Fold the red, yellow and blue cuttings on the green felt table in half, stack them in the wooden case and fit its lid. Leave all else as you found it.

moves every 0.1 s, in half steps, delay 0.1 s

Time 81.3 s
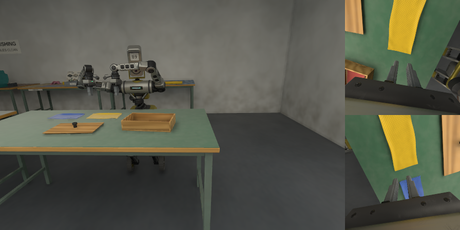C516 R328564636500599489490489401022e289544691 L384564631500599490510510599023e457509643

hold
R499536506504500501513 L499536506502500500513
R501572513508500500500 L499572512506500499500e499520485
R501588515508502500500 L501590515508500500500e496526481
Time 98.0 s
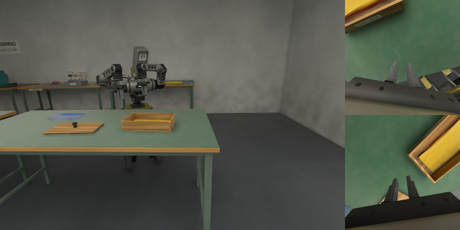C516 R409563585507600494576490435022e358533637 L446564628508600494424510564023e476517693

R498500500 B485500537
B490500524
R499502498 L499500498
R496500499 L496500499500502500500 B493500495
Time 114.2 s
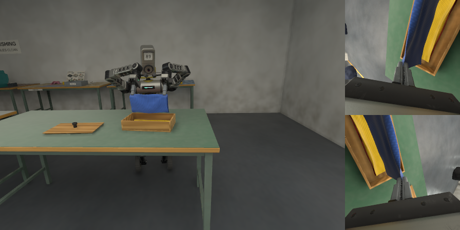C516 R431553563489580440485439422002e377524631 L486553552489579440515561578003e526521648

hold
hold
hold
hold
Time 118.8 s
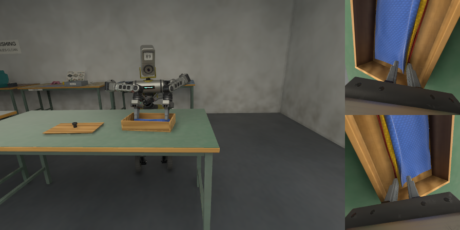C516 R433597568493593463483463409022e375544625 L488597557493593464517537591023e526537640

R500494502 L501494502
R503460515504500499500 L503460515502500499500
R506424528507500497500 L506424528505500497500
R504406534509500498500 L506404534509500498500
R497412530511502498500 L510410537511500496500
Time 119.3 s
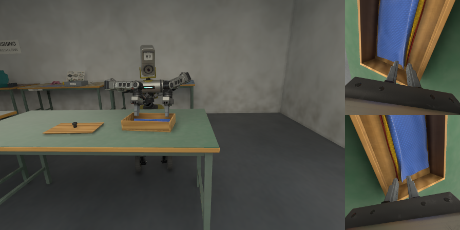C516 R434589571494594466482465408022e375541626 L488589560494594465518535592023e527532642

R472440514506512493500 L515434542509498498500
R445470499497522487500 L521462550504496499500
R425494488492528484500 L526482555502494500500
R417504485492530484500e422506525 L529490558502492500500
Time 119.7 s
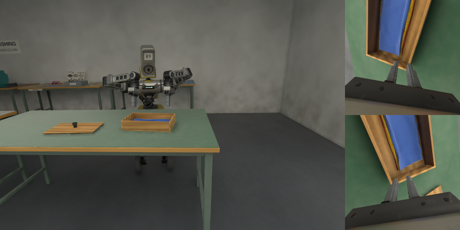C516 R428576574496595469473469409022e369535628 L491575570495595470517530594023e531525648

R413510484492530484500 L531492561500492500500
R411508483490530483500 L531492561500494500500e544484547
R411508483490532481500 L529492560502494500500
R413508484490532481500 L529494558502494500500
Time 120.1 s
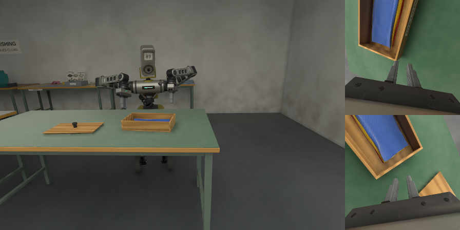C516 R410577571500593462450468420022e353538634 L498573583497595470512530595023e542522658

R414508482490530483500 L529494558500494500500
R412506481492530484500 L531492561500494498500
R411506483492532484500 L531492561502494499500
R411508483490532483500 L529494558502492500500
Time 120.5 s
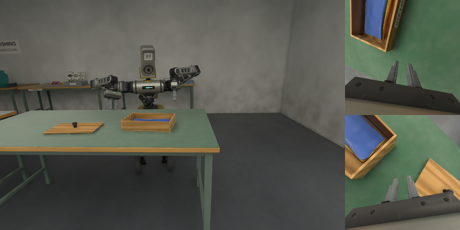C516 R391578567503589455429471436022e340543642 L504571595498595470508530595023e551521668

R411508483490530483500 L529494558502492500500
R411508483490530483500 L529492560500494500500
R411506483490532483500e469510536 L529492560500494500500e531512552
R411506483492532484500 L531494561502494500500
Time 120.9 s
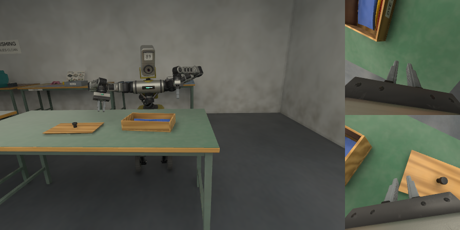C516 R372580563503585448413477457022e330547650 L510569608500595470503530595023e559524678

R411506483492530484500 L529492560502494500500
R410508483490530483500 L529492558502494500500
R410506483490530483500 L529492558500494498500
R411506483490532483500 L529494558500494498500
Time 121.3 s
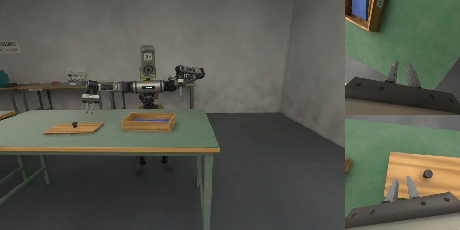C516 R350582559501581441402488482022e324551658 L518568623501595470498530595023e566531692

R411508483490532483500 L529494558502492500500
R417506485491528486500 L528494556502492500500
R447504492494518490500 L518496535
hold
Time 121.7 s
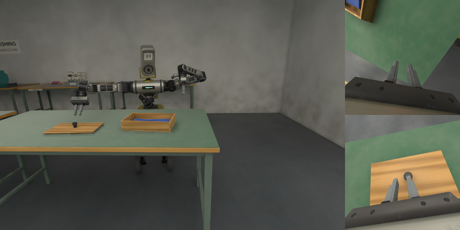C516 R334583556497577437400499502022e323552661 L523566634502595470493530595023e570538699

R498500500 L500500500
hold
hold
hold
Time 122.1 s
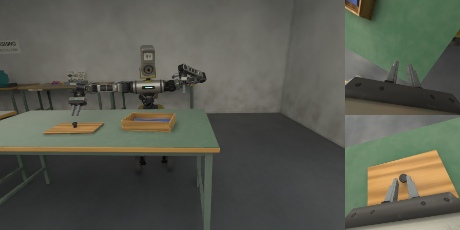C516 R331583556497577436400500506022e322553661 L524566635503596471493530595023e570539700

R500536490500498502540
R498570481500496502540
R497572477500496500540
R500550475500498500515e513506478
